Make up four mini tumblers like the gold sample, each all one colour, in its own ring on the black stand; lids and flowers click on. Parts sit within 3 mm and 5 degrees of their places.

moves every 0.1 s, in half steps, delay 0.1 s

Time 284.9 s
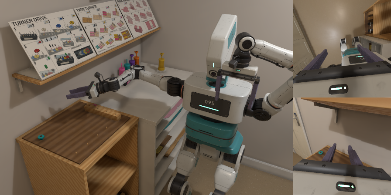C529 R388669562403525503503500600050e481662629 L591636482500600500414500552128e660597479

R459524454500492506500
R449528440499492508500
R442528429500492506500
R438528423501492504500
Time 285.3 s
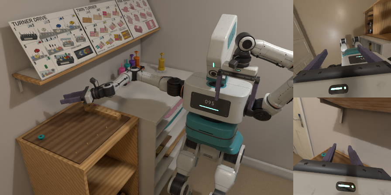C529 R378675551402520498498500600050e474663619 L591636482500600500414500552128e660597479

R435526420500494500500
R435524420499494497500
R442526424500494494500
R449532433501496492500
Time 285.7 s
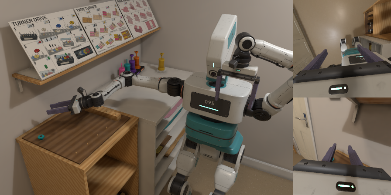C529 R364680534402521494494500600050e466665601 L591636482500600500414500552128e660597479

R462548451500498494500e483504439
R475564468499498496500
R486572485
R496580494501498498500
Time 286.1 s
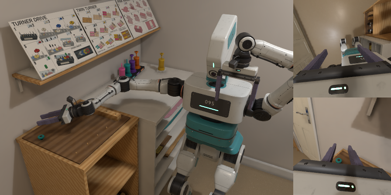C529 R356692524403525493493501600050e463668591 L591636482500600500414500552128e660597479

R501566498
R500544500
R500526500
R501516498
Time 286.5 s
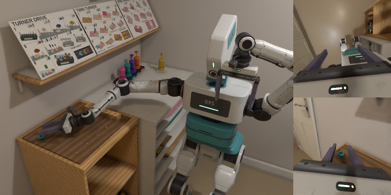C529 R356705524404526492492500600050e463671589 L591636482500600500414500552128e660597479

hold
hold
hold
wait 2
R501498503
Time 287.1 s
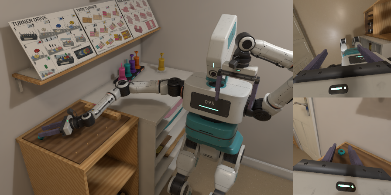C529 R356706524404526492492500600050e463671589 L591636482500600500414500552128e660597479

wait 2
R500500500
hold
R500502500
R494510500
